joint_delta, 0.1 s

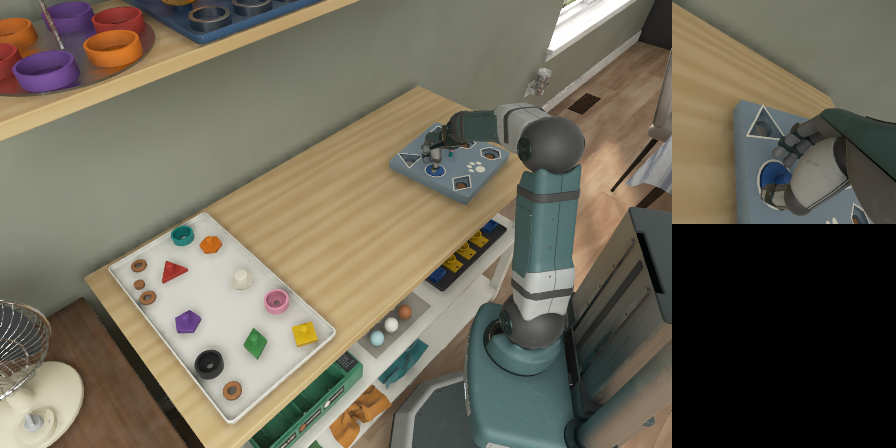R joints 68 17 107 17 -1, 288 -522 74, 0 -2 -100, 38 -92 2, 32, tips 15 24 124, 25 70 125, 6 71 125. Torso joints 491. Base. Camera 315 545 898, 17 -67 -72, -97 -22 -2

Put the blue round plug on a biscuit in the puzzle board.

R453463530508491505t500498500i499502501m501503500 B500500500
